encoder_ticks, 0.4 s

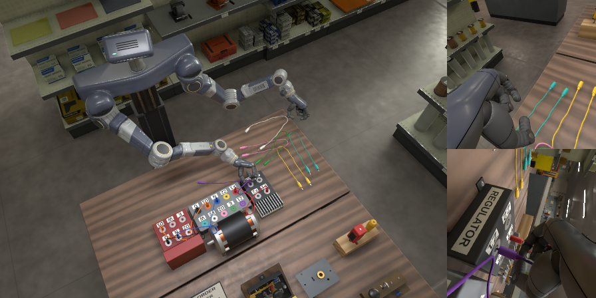R joints -33 70 -108 46 6 -48 35, 540 272 93, 84 -19 -50, 22 98 0, 0, tips 18 35 107, 19 54 109, 6 44 74, -10 40 66, -22 39 60. L joints 80 43 -19 81 42 -85 7, 397 624 202, 35 -29 -89, -64 -76 0, 14, tips 17 -26 107, 17 -68 108, 6 -43 74, -10 -40 66, -21 -39 59. Torso joints 671. Base. Camera 1181 -140 1587, -50 22 -84, 48 88 -5
1676,2846,815,2568,2119,1498,2445,0,18,35,107,19,54,109,6,44,74,-10,40,66,-22,39,60,2964,2534,1828,2975,2521,1086,2133,14,17,-26,107,17,-68,108,6,-43,74,-10,-40,66,-21,-39,59,671,0,0,2048

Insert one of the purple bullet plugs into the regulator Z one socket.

1673,2839,815,2559,2112,1502,2452,1,20,56,93,24,35,94,6,44,69,-10,40,61,-20,39,55,2963,2534,1828,2974,2521,1087,2133,15,17,-26,107,18,-68,108,6,-43,74,-10,-41,66,-21,-39,59,671,0,0,2048
